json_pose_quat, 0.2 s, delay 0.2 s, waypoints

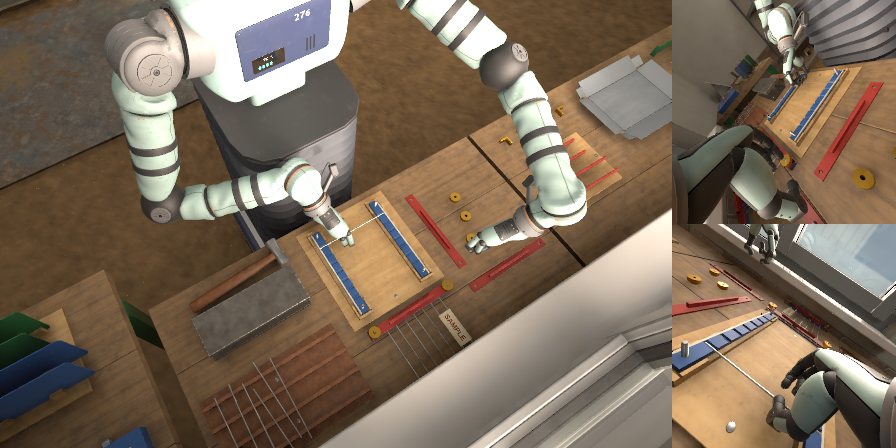R 347 -20 19, 1 24 -97, 100 1 1, 5, tips 15 27 90, 15 52 92, 5 37 62. L 558 204 97, 0 0 -100, 21 98 0, 19, tips 14 -17 91, 14 -61 92, 5 -36 62. Base. Camera 709 -263 1001, -37 22 -90, 52 85 0
{"right": {"position": [0.347, -0.020, 0.019], "rotation": [0.080, -0.698, -0.707, -0.087], "gripper": 0.005, "thumb": [0.015, 0.027, 0.090], "index": [0.015, 0.052, 0.092], "middle": [0.005, 0.037, 0.062]}, "left": {"position": [0.558, 0.204, 0.097], "rotation": [0.002, -0.105, -0.995, 0.001], "gripper": 0.019, "thumb": [0.014, -0.017, 0.091], "index": [0.014, -0.061, 0.092], "middle": [0.005, -0.036, 0.062]}, "base": [0.000, 0.000, 0.000]}

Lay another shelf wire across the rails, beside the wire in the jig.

{"right": {"position": [0.351, -0.033, 0.089]}, "left": {"position": [0.558, 0.204, 0.098], "thumb": [0.014, -0.016, 0.091]}}
